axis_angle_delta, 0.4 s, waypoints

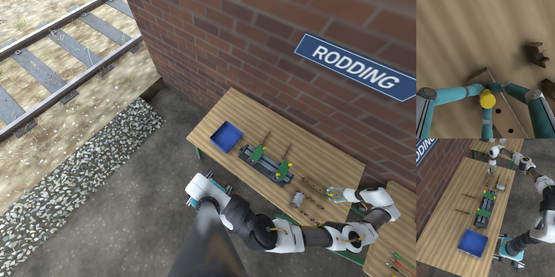R 531 -662 48, -3 5 -100, -50 86 6, 5, tips 0 -11 199, 8 2 202, -5 6 200. Base. Camera 22 23 1119, 28 23 -93, 61 -79 -1

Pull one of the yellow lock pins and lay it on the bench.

position: 0.0 0.0 0.1; rotation: -0.12 -0.94 -0.32 0.1; gripper: 0.2; thumb: 0.0 0.5 -0.1; index: 0.1 0.9 -0.4; middle: -0.1 -1.0 -0.5
base: 0.0 0.0 0.0
